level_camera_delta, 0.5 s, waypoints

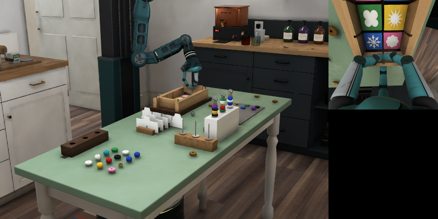R 141 566 2189, 2 100 7, -43 -5 90, 7, tips 0 -8 151, 8 5 150, -16 9 152. Base. Camera 644, -1 30 95, 100 2 0

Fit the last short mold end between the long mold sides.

R499514500500500500493t498507496i492504497m518485488 B500500500
